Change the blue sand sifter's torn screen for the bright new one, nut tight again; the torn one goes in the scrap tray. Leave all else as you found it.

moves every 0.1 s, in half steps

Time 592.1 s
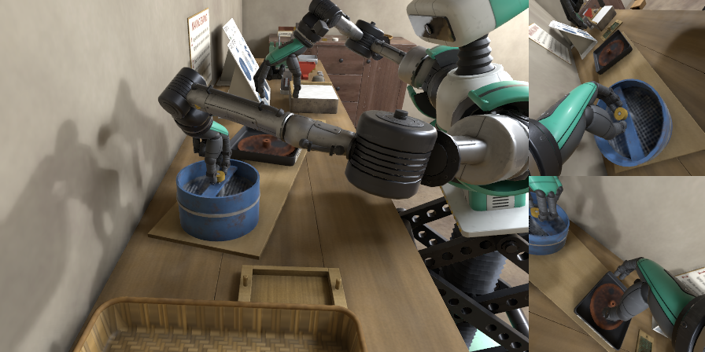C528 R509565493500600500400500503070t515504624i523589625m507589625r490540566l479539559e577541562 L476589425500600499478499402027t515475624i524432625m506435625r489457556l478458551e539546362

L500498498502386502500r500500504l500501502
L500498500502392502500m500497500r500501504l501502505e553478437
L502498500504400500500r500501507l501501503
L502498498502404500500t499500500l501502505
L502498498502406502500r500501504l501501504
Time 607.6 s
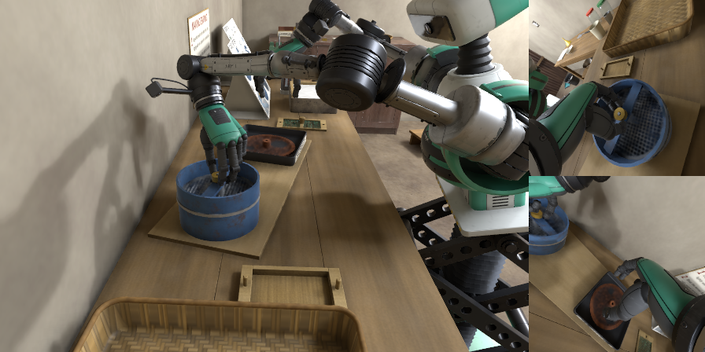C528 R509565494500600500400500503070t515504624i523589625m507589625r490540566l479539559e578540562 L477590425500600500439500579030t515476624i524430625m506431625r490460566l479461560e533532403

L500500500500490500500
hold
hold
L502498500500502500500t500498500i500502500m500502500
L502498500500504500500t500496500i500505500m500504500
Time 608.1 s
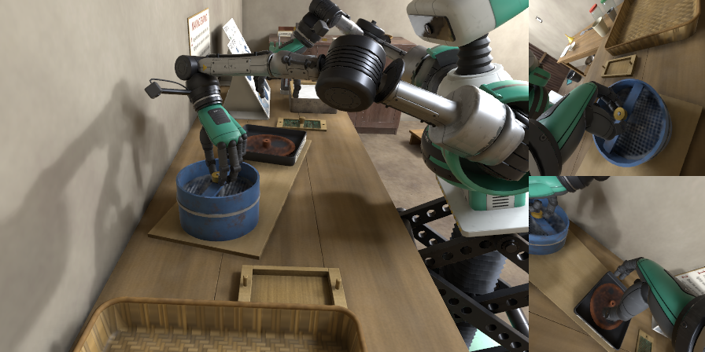C528 R509565494500600500400500503070t515504624i523589625m507589625r490540566l479539559e578540562 L477590425500600499438501579028t515475624i524431625m506432625r490460566l479461560e533532405

L502498498500508500500
L500500498500512500500t500497500i500505500m500504500
L500500498500526500500t500501500i499500500m500499500
L500498500500544500500t500496499i499501499m500501499r500500499l500500499
L500498500500574500500t501490498i499504499m500503499r500500497l501500497
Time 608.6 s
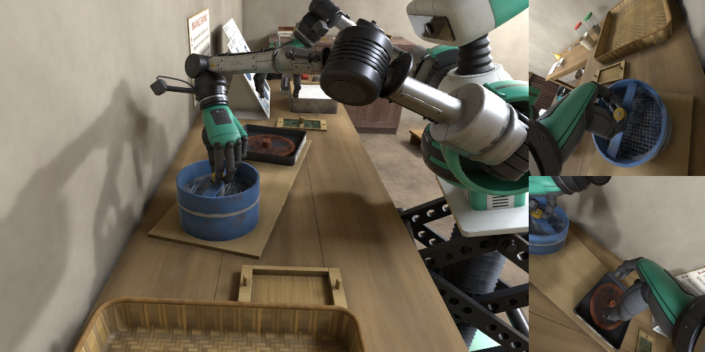C528 R509565494500600500400500503070t515504624i523589625m507589625r490540566l479539559e578540562 L477590424500600500455500589023t515473624i523435625m506435625r490460566l479461559e535529402

L500498498500598500500t501485496i499507498m500506498
L502498498500608500500t501485496i499508498m500506498r500500497
L502498498500610500500t500485496i499509498m500507498r500500497l501500497e525474409
L502498498500610500500e517502395
L500498498500610500500r500500497e518524385
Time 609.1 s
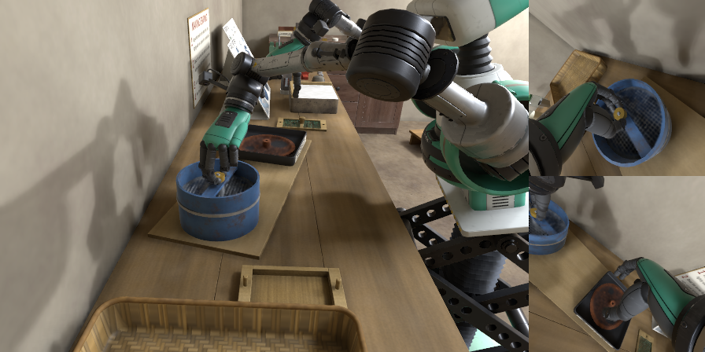C528 R509565494500600500400500503070t515504624i523589625m507589625r490540566l479539559e578540562 L477590424501600500556500583019t516470624i524436625m507437625r491460561l480461555e540521382

L500498498500610502500r500500497l500500498
L498498498500610502500
L498498498500610500500
L498498498500610500500r499499498l500499499
L498498498502606500500e536542426
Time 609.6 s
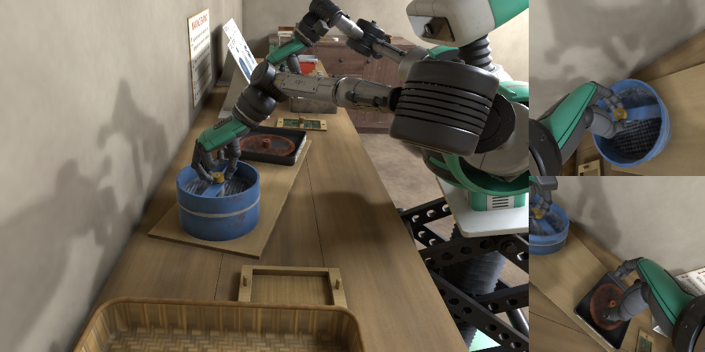C528 R509565494500600500400500503070t515504624i523589625m507589625r490540566l479539559e578540562 L477590424501600499600499506019t516470624i524437625m506437625r491460558l479461553e549530355

L498498498502602500500
L498498498502598500500r500499499l500499499
L498498498502594500500
L498498500502594500500e488546493
L498498500502596500500r500499499l500499499e473564511
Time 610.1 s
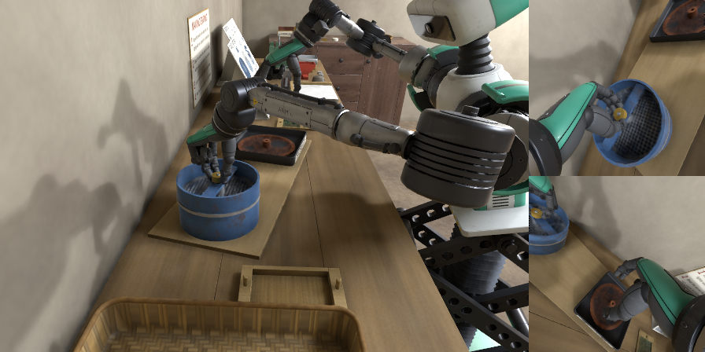C528 R509565494500600500400500503070t515504624i523589625m507589625r490540566l479539559e578540562 L476590424500600499560499420019t516470624i524437625m507437625r490459557l478459551e551540347

L498498500502600498500
L498500500500606498500
L498498502500610498500r499498499
L500500500500610498500
L500500502500612498500
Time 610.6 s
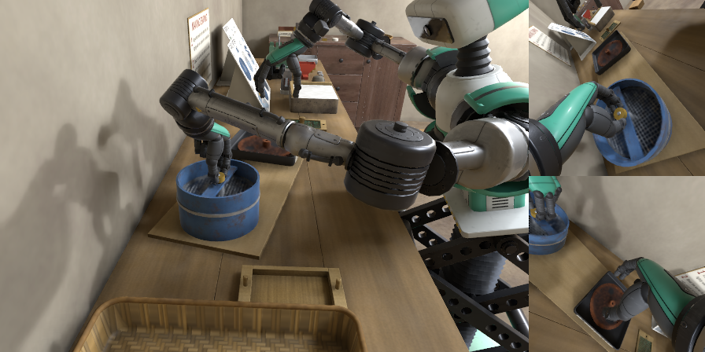C528 R509565494500600500400500503070t515504624i523589625m507589625r490540566l479539559e578541562 L476590425499600499467499406018t516470624i524436626m507437625r490457556l478458551e538550361

L500500502500612496500e448496630
L502500502498604496500
L502500502498580498500t498486496
L502500500498554498500e488490578
L502498500498526498500
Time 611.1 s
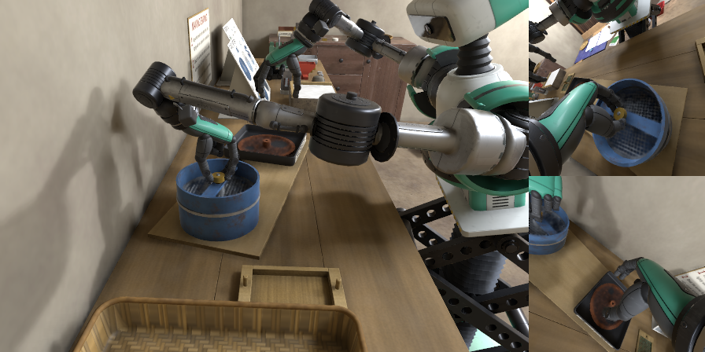C528 R509565494500600500400500503070t515504624i523589625m507589625r490540566l479539559e578540562 L476590425500600500412500452018t516470624i524436626m507437625r490457556l478458551e529549388

hold
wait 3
L502498502
hold
hold
Lt500490497i499505498m500504498
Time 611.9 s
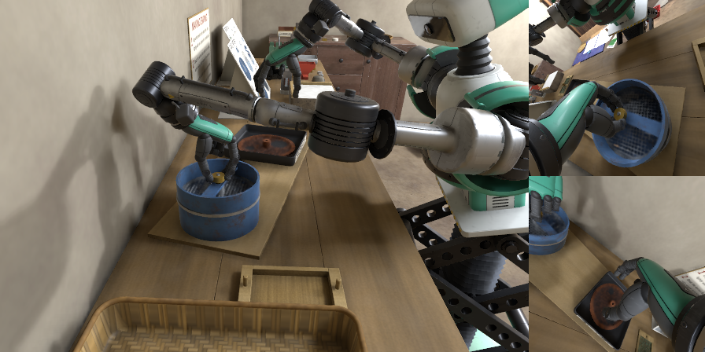C528 R509565493500600500400500503070t515504624i523589625m507589625r490540566l479539559e578540562 L476590425500600500412500452019t515471624i524437625m507437625r490457556l478458551e529548390

L502498500500496500500t500498500i500501500m500501500
L502498500500486500500t500501500i500499500m500499500
L502498500500470500500t500501500i500498500m500498500
L500498500500438502500t500501500i500498500m500498500e518496417
L498498498500406502500t500501500i500497500m500497500
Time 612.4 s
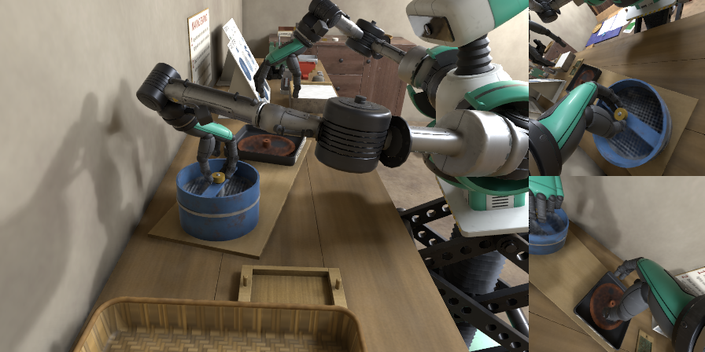C528 R509565494500600500400500503070t515504624i523589625m507589625r490540566l479539559e578540562 L476590425500600499433499426024t515473625i524435625m507435625r490457556l478458551e531548380

L500498496502388500500t500503500i500497500m500497500e548496370
L502498496504384500500m500497500
L502498496504386500500t500501500i500498500r500501501l500501501e563488395
L500498498504388502500r500501502
L500498498502394502500m500499500r500502506l501502505
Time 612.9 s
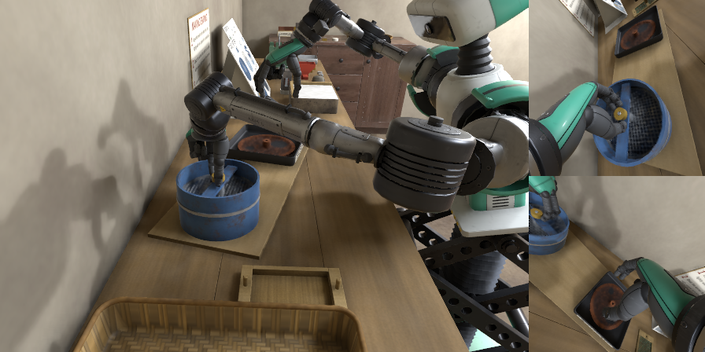C528 R509565494500600500400500503070t515504624i523589625m507589625r490540566l479539559e578540562 L476590424500600499529499404029t515476625i524431626m507432625r490458557l478459552e545545352

L502498498502400502500r500501504l501501504e542476456
Re498504500 L502498500502404502500r500502507l501502504
L502498500502406502500r500501505l501501505e520466491
L502502500500404500500
L500498500500400500500r500500502e489474521
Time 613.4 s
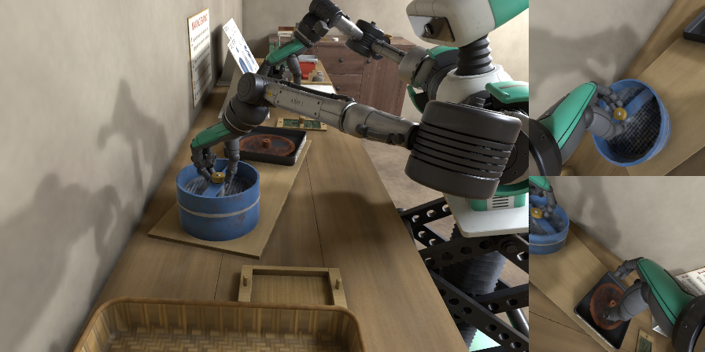C528 R509565494500600500400500503070t515504624i523589625m507589625r490540566l479539559e578541562 L477590424501600500588499453029t515475625i524431626m507431625r490460565l479462559e552538347

L500500500500396500500
L502500500500392502500
L502500500498388500500
L500500500498386500500e453466594
L500500502496386500500
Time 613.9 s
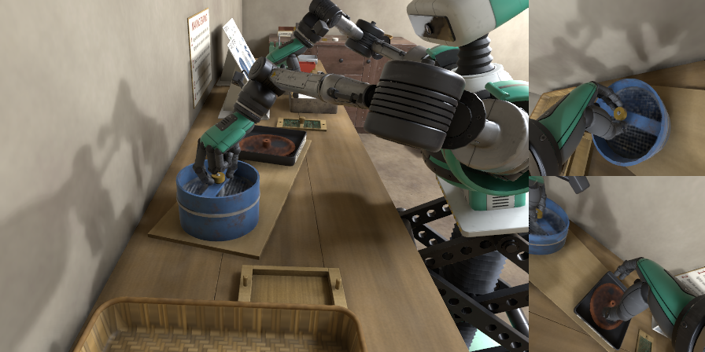C528 R509565494500600500400500503070t515504624i523589625m507589625r490540566l479539559e578541562 L477590424500600501582499557029t515475625i524431626m507431625r490460566l479461559e543531362

L502498500496386500500e461480606
L502498500498386498500
L502498500498384498500e471506599
L502502502500384498500e479504599
L502500502500386498500e483510593
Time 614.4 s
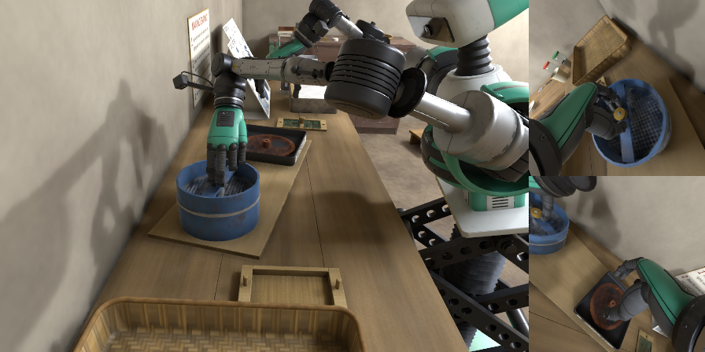C528 R509565494500600500400500503070t515504624i523589625m507589625r490540566l479539559e578541562 L477591424500600501502499600029t515475625i524431626m507431625r490460566l479461559e534530388

L502496502500392498500e490512588
L502500502498412498500e496508574
Re504494502 L500498502500440500500e503500556
L500498500500470500500
L500500500500490500500
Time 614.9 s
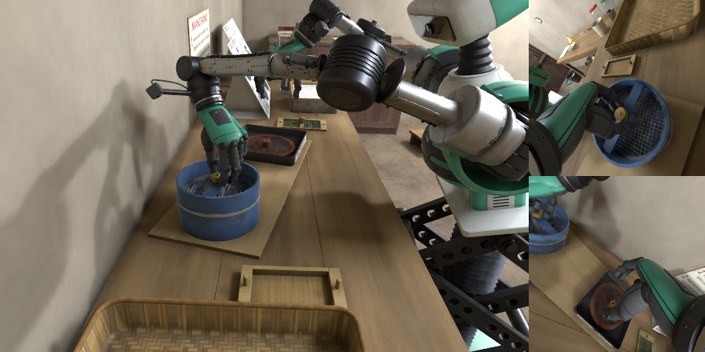C528 R509565494500600500400500503070t515504624i523589625m507589625r490540566l479539559e578540562 L477590425500600500438500579029t515475625i524431626m507431625r490460566l479461559e533532404

L498496500
hold
hold
hold
L500500498500502500500t500494500i500506500m500504500
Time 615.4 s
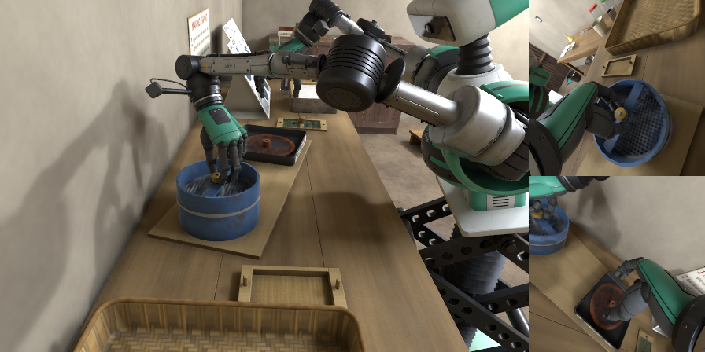C528 R509565494500600500400500503070t515504624i523589625m507589625r490540566l479539559e578540562 L477590425500600500438500578029t515475625i524431626m507431625r490460566l479461559e533532404

L500500498500504500500
L502498500500506500500t500494500i500506500m500504501
L502498500500512500500t500499499i500501499m500502500
L502498500500526500500t501489496i499506498m500503498r500500499l500499499
L502498500500544500500t502479493i498510496m499507496r500500497l500500498
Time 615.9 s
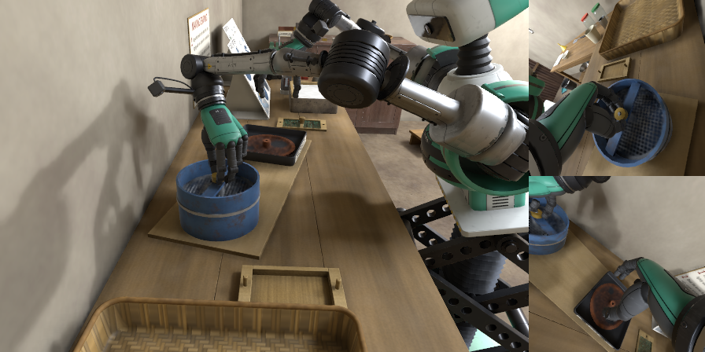C528 R509565494500600500400500503070t515504624i523589625m507589625r490540566l479539559e578540562 L477590425500600500450500587020t516471624i524435625m507437624r490460565l479461559e534530403

L502498498500574500500t502472490i497514496m499510496l501500497
L502498498500598500500t502474491r500500497l501500497
L502496498500608500500i498515496r500500497
L500498496500610500500i498516495l501500498e522476413
L500498498500612500500r500500497l500500498e517504393
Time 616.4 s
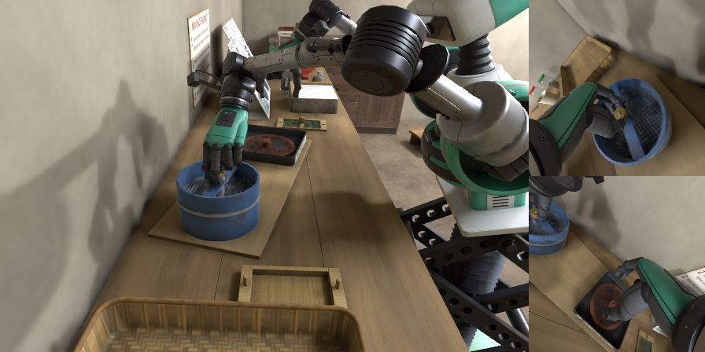C528 R509565494500600500400500503070t515504624i523589625m507589625r490540566l479539559e578540562 L477590424501600500538500593017t515469624i524436626m506439624r490460561l479461555e539521387

L500498498500612502500t502476491i498515495m500506497l500500498
L500498498500610502500t502478492i498514495r500499497l500500498e526530385
L500498498500610502500t503479493m500505498l500499498
L498498498500610500500t503481494i498513496r500499498
L498496500500610500500r500499498e540540412
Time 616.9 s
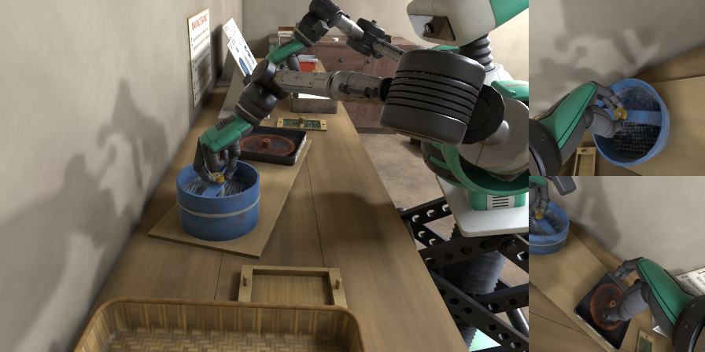C528 R509565493500600500400500503070t515504624i523589625m507589625r490540566l479539559e578540562 L477590424501600499599500517017t514469624i525436626m506438624r490459558l479460552e547528359

L498498500500608500500l500499499
L500498500502604500500r500499499e529536447
L500496500502598500500t503482494i497512496r500499499l500499499
L500496502502594500500t503483494m500505498r500498499l500499499
L500498502502594500500e486552491
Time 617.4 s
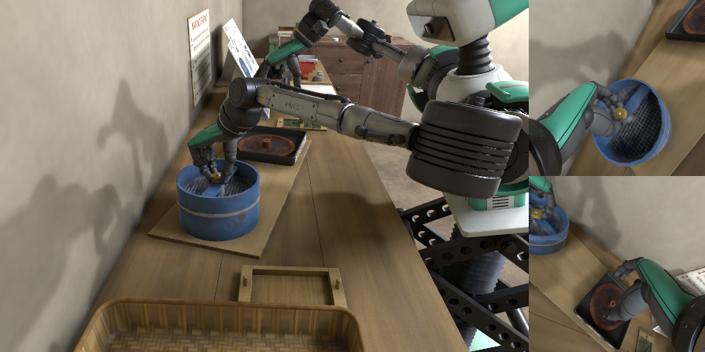C528 R509565493500600500400500503070t515504624i523589625m507589625r490540566l479539559e578540562 L476590424501600499573499432017t514469624i524435626m506438624r490457556l478458551e552538347

Re498506498 L500496502500598500500e472568509
L500498502500602500500t503479493i498514496m500506497
L502498502500608500500t502476491i498516494m500507496
L504498504500612500500
L504498504500612500500t498476491i498517494
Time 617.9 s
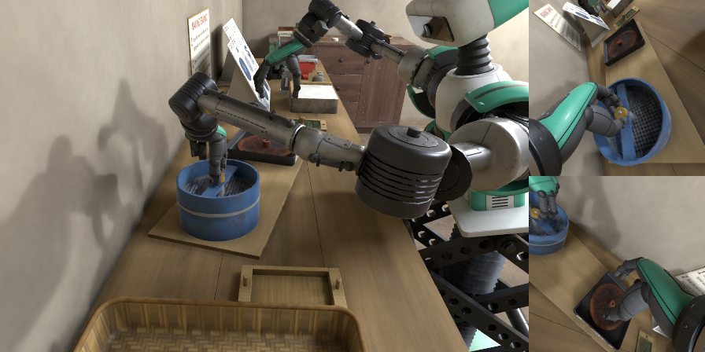C528 R509565494500600500400500503070t515504624i523589625m507589625r490540566l479539559e578541562 L476590424500600500487500401016t520469624i524435625m505440623r490457556l478458551e541550356

L506496504500604500500t496476491
L504498500500482500500t494476491m501505498e511498483
Lt491476491
hold
hold
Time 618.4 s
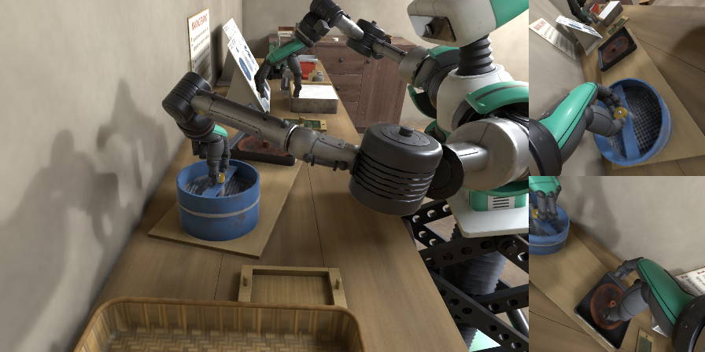C528 R509564493500600500400500503070t515504624i523589625m507589625r490540566l479539559e578541562 L476590424500600501485501401016t517468624i525435626m505439624r490457556l478458551e540550359

hold
L502496500t497482494i497512496m501505498
L502494500t499494498i499504499m500502499
L502492500t500501500i500499500m500499500
L502488500t500501500i500499500
L502474500t500501500i500498500m500498500
